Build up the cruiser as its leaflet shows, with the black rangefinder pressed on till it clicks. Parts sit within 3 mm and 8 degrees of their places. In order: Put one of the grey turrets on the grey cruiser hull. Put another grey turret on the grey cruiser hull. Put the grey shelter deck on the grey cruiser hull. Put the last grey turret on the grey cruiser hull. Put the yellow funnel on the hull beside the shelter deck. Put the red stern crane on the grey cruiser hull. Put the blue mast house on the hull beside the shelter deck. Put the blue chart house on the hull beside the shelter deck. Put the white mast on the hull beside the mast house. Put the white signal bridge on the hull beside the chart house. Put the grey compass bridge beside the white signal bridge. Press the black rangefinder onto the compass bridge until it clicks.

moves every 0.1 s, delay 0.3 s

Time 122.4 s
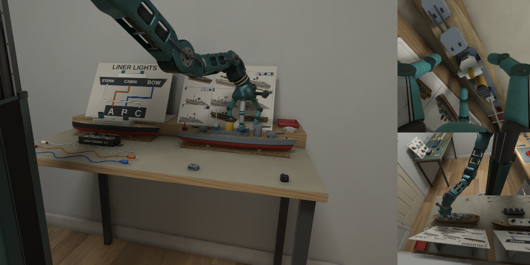C515 R545555495501600499404501473095t500445652i549528652m452528652e485497441

R484479482508502493500
R480485478510502491500
R475495473514502487500
R472502469517503484500
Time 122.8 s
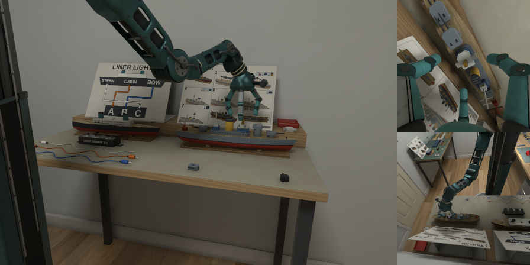C515 R542544491509599507404510474095t500445652i549528652m452528652e479507434

R469505464519504483500
R466507460521504482500
R463509458518504484500
R463511459513504489500
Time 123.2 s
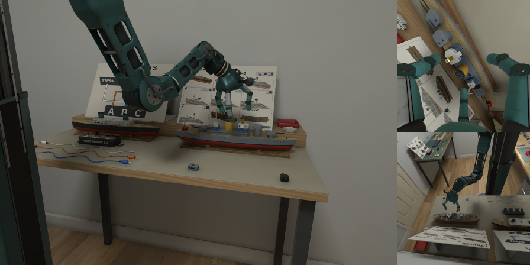C515 R531543479531591529408537484095t500444652i549528652m452528652e459525413

R466514462505504498500
R468517463497504507500
R469521465490505515500
R470525466484505521500
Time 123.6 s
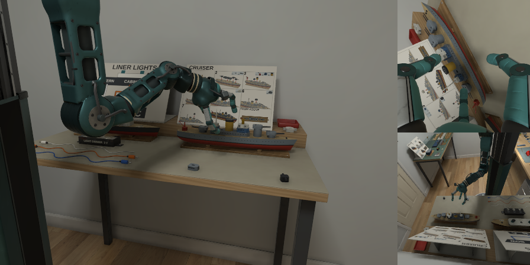C515 R516547461546578543415552498095t500445652i549528652m452528652e437530385

R474530470479504525500
R479534476478504527500
R487532485481504523500
R494525493486503516500
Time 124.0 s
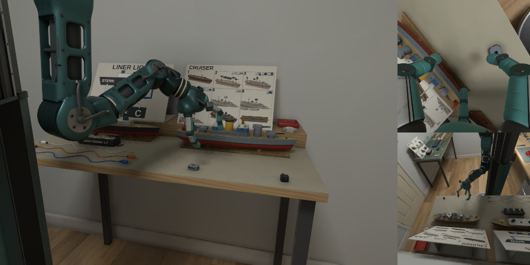C515 R503558446525594522404526497095t500445652i549528652m452528652e435530382

R498515498492502509500
R500506500
R500501500499500501500
hold
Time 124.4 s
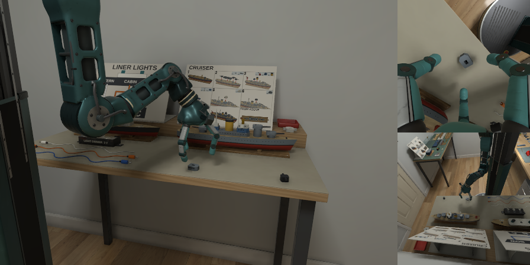C515 R499569441501600501400501499095t500445652i549528652m452528652e441530391

Rt500501500i499499500m501499500
R500504500t500506500i494496500m506496500
R500510500t500512500i489494500m511494500
R500514500t500512500i489494500m511494500
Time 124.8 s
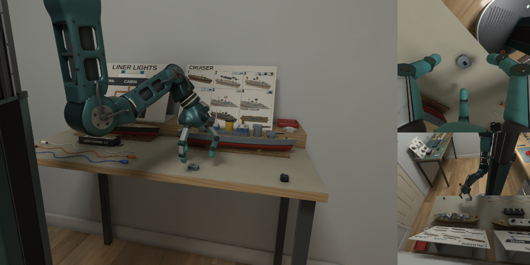C515 R499570441500600500400500499095t500445652i548528652m452528652e442530391

R500516500t500512500i490494500m510494500
R500516500t500512500i490494500m510494500
R500513500t500502500i497498500m503498500
R500508500t500501500
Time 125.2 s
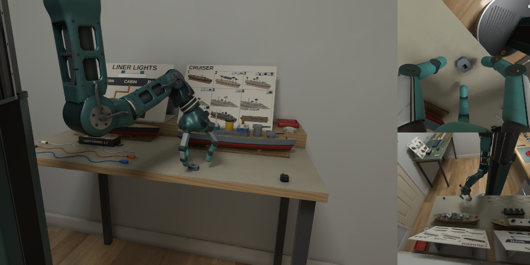C515 R499575441500600500400500499068t500458652i537521652m464521652e441530390

Rt500503500i497498500m503498500
Rt500506499i494496499m506496499
Rt500501500i500500501m500500501
Rt500502500i498499500m502499500
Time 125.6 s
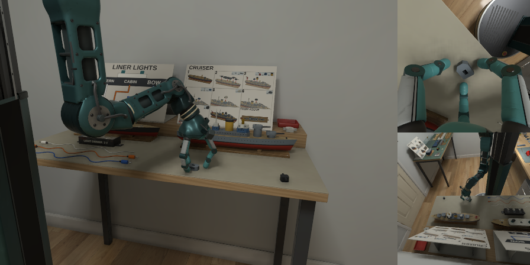C515 R499579441500600500400500499057t500464652i532519652m468518652e441530390

Rt500507500i494496500m506497500
Rt500511500i489494500m510494500
Rt500511500i490494500m510494500
Rt500511500i490494500m510494500
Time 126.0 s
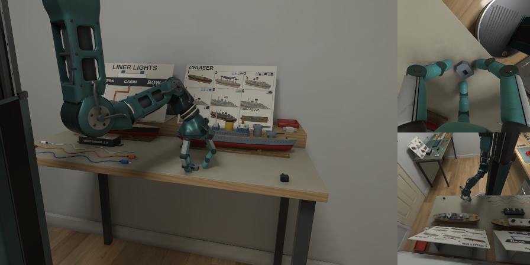C515 R499579441500600500400500499047t500469652i528516652m472516652e441530390

Rt500502499i497498498m503498498
Rt500506497i490494495m509495495
R500501500t500511494i484491491m516491491
Rt500512494i483490491m516491491
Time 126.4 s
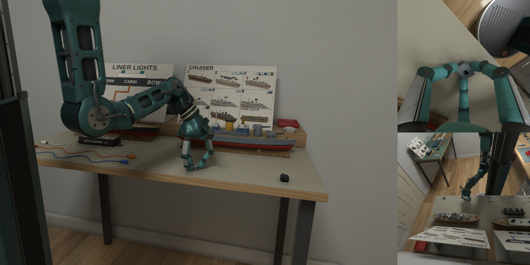C515 R499579441500600500400500499029t500478653i520512653m480512653e441530390

R501492500502500498500
R502480502504499495500
R510471511509498490500i483490491
R519469522515498484500
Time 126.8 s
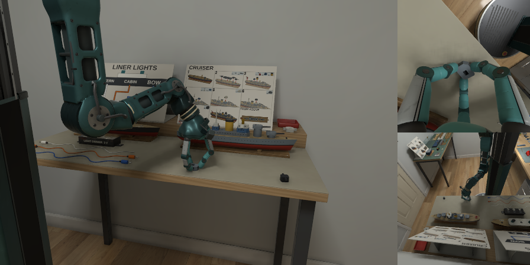C515 R499578442501600501400501499027t500479651i520511652m481511651e440530389

R525472527519498478500
R527475529521497475500
R527478529520496476500
R526480529518496479500
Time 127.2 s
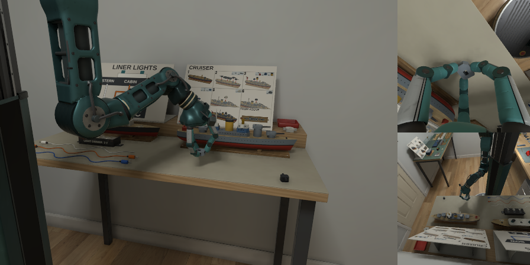C515 R507565450523595521403524498027t500479651i520511652m481511651e438530386

R526481529512496485500
R526483530505497492500
R529483531497498500500
R530483531490497508500
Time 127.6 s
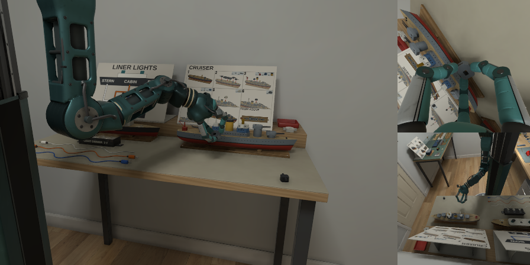C515 R519556463547576545414551502027t500479651i520511652m481511651e438530386

R532482533483497515500
R533483536479496520500
R530485534479496520500
R526488529481497519500
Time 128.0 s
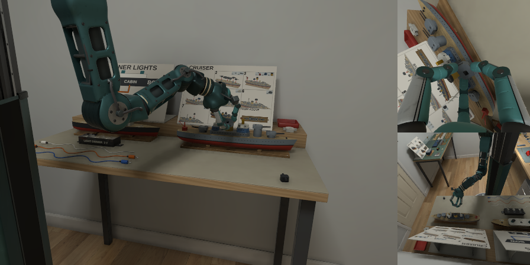C515 R531549477537586536410542493027t500479651i520511652m481511651e454527407

R523491525483498517500
R518498519486498513500
R512505512490498510500
R505506506495499505500
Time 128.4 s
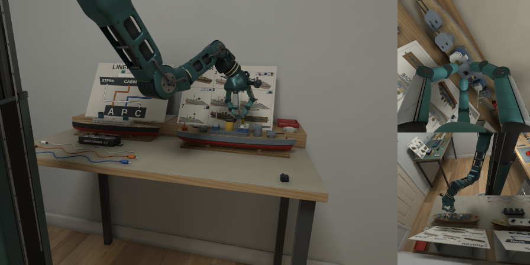C515 R542544489509599509403511480027t500479651i520511652m481511651e478508433

R501502502499500501500
Rm515492493
hold
R500501500
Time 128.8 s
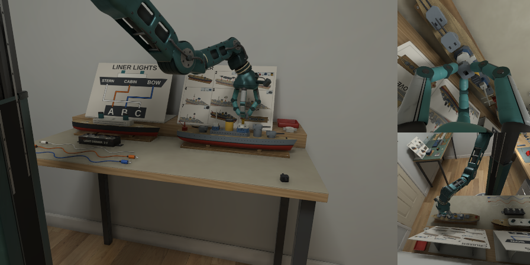C515 R545546493500600499402499478027t500479651i520511652m481511651e485498440

R501503500
R501504500499501500500
R501503500
R500502501
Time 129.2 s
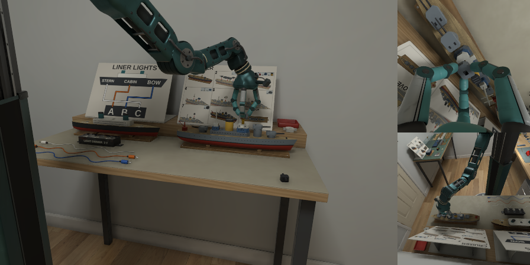C515 R545546493500600500402500478027t500479651i519511652m481511652e485498440

R500503500
R500504500
R500505500
R500506500
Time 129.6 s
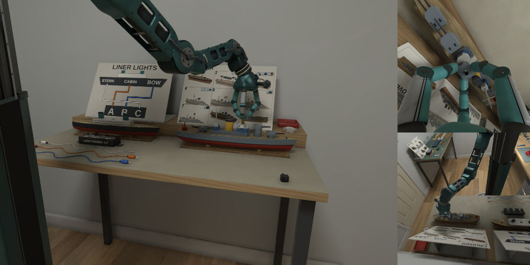C515 R545548493500600499402500479027t500479651i519511652m481511652e485497440

R500506500
R500506500m515493492
R500505500m516493492
R500505500m516493492
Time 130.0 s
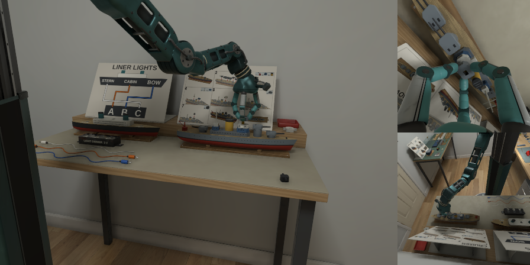C515 R545550493500600499402500479027t500479651i519511652m481511652e485498440

R500505500i483490490m515493493
R500504500m515493493
Rm515493493
Ri483490491m515493493
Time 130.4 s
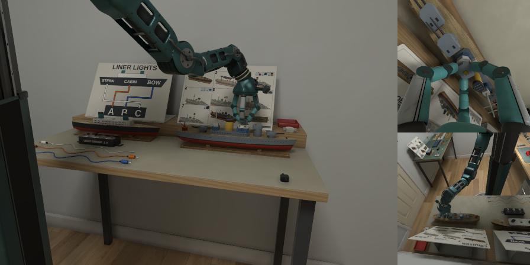C515 R545552493500600499402500479027t500479651i519511652m481511651e485498440

Rm515493493
Rt500509496i485491493m513494494
Rt500504499i494496498m506497498
Rt500499500i501500500m499500500
Rt500499500
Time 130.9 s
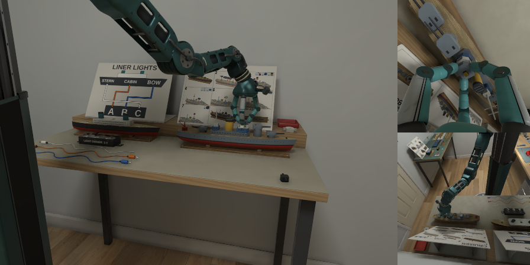C515 R545553493500600499402500479027t500479651i519511652m481511651e485498440

Rt500498500i501501500m499501500
Rt500498500i501501500m498501500
Rt500495500i503502500m496502500
Rt500494500i505503500m495503500
Rt500495500i504502500
hold
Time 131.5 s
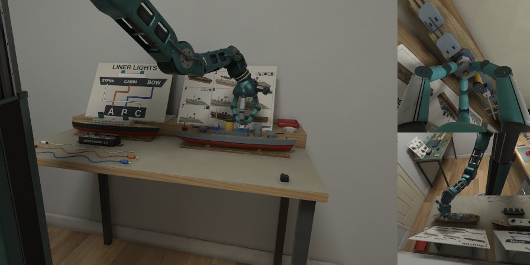C515 R545553493500600499402500479033t500476652i522513652m478512652e485498440

R500499500t500498500
R500490500501501499500
R500478499502501498500
R503479486506501494500
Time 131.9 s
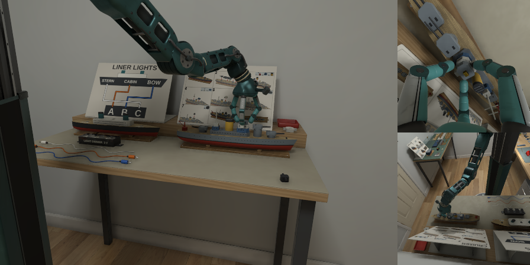C515 R545553493500600499402500479043t500470652i526515652m474515652e485498440

R507488470510502489500
R509499458514503483500
R510507453518504477500
R510513453519505474500
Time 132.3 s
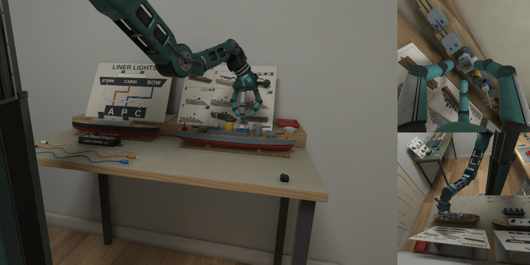C515 R547546489507600506402508481044t500469652i526515652m474515652e481507433

R509514456518505473500
R508515459514505476500
R508516461510505480500
R509516464505505487500
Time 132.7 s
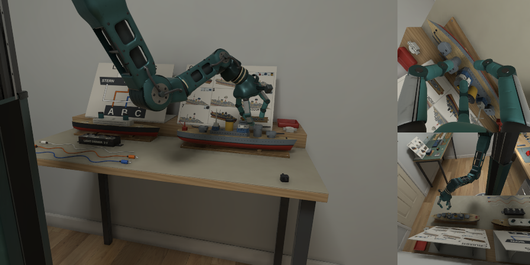C515 R552548471540587529410543493044t500469652i526515652m474515652e463525409

R509516465501505495500
R511516464496506503500
R512516463491506512500
R513517463488506520500
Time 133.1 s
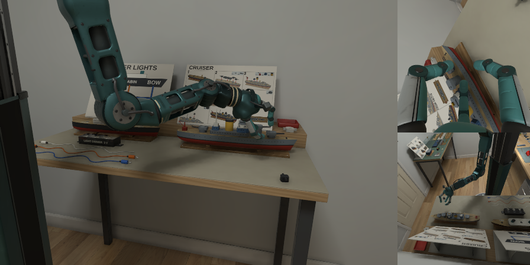C515 R556554455562571535423564506044t500469652i526515652m474515652e453529398

R513518463487505526500
R513520463487505530500
R513522465487504532500
R511521472490503528500
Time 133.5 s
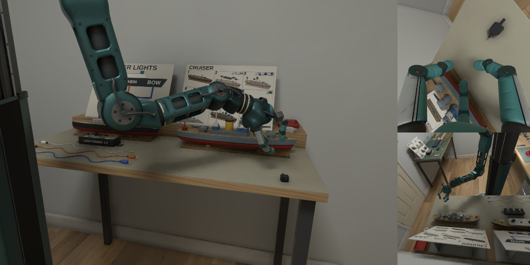C515 R561562438548586519412547506044t500469652i526515652m474515652e462527399

R507518482493503521500
R503513491496502512500
R501505497498501505500
hold
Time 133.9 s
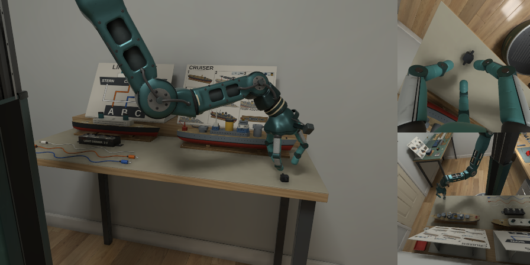C515 R565572424507600503400507506044t500469652i526515652m474515652e482518403

hold
hold
R500503501
R500506501
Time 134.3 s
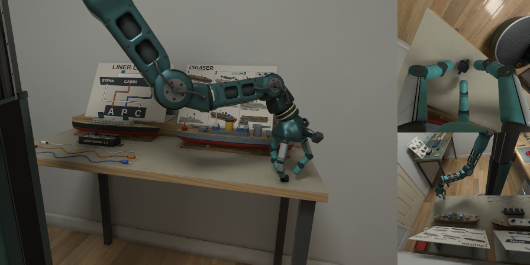C515 R565574422499600500400499508044t500469652i526515652m474515652e485516404

R499508500
R500508500
R500507500
R500505500
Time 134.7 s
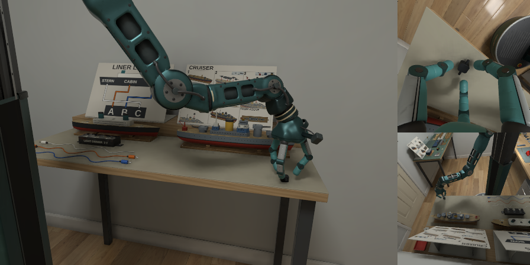C515 R565575423500600500400500508044t500469652i526515652m474515652e485516404

R500503500
hold
hold
Rt500501500i498499500m501499500
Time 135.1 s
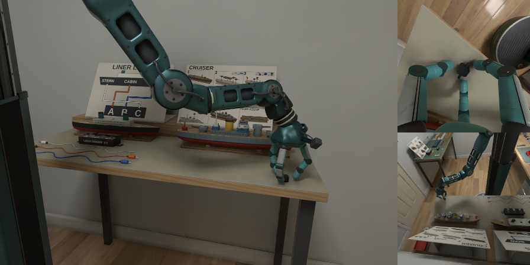C515 R565578423500600500400500508044t500469652i526515652m474515652e485516404

Rt500507500i493496500m506496500
Rt500510500i490494500m509495500
Rt500511500i490494500m510494500
Rt500508500i497498500
Rt500508497i489493494m511494495
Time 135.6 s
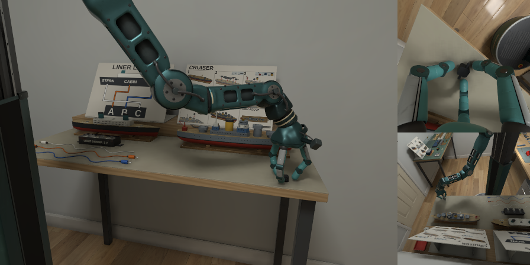C515 R565578423500600500400500508032t500475652i521512652m479512652e485516404

Rt500520489i473485481m526485482
Rt500530479i462478466m537479467
R500498500501500499500t500531478i461478465m538478465
R499488502501500496500t500529480m538478466
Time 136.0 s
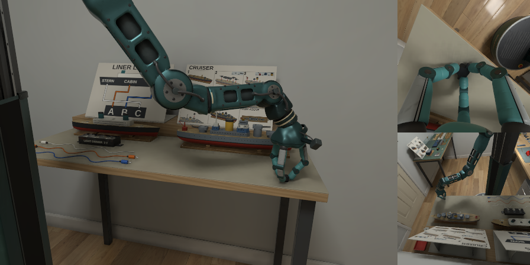C515 R565578423500600500400500508019t500482651i515509651m485509651e485516404

R497478506502501492500t500524485i466481473m533481473
R492471520505501485500t500519490i471484480m528484480
R487470533509502478500t500521488i469483477m530483477
R484473540513502473500t500524485i466481473m534481473
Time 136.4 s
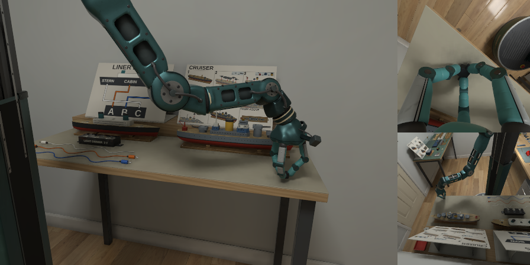C515 R565573424506600502401506508017t500484650i515508651m485509651e481519403

R484476542516502471500t500528482i463479468m537479468
R485479542518501473500t500529481i461478466m538479466
R486481541518500478500m538479466
R487482541515500488500i462478466m538479466
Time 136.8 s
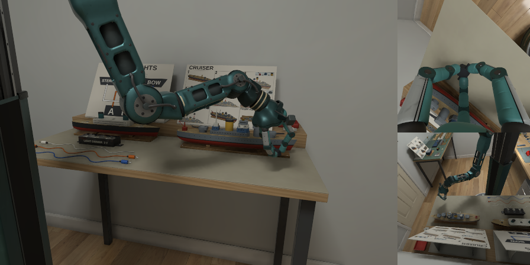C515 R560561440542589518410540516017t500484650i515508651m485509651e462527401

R488482542511500498500t500527483i464480469m536480469
R490482543504500509500t500524486i467481474m533482474
R490483544496500519500t500521487i469483477m530484477
R490483546490500526500t500524485i466481473m534482473
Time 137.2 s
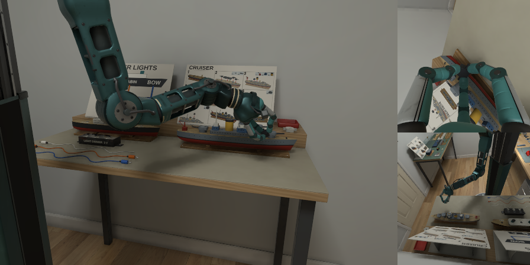C515 R555552458559573535419552527017t500484650i515508651m485509651e456528402

R489485548486501528500t500527482i463479468m537480468
R489487544484501526500t500529481i462479466m538479466
R490490538484501523500i462479466m538479466
R492495530486502519500i462479466m538479466
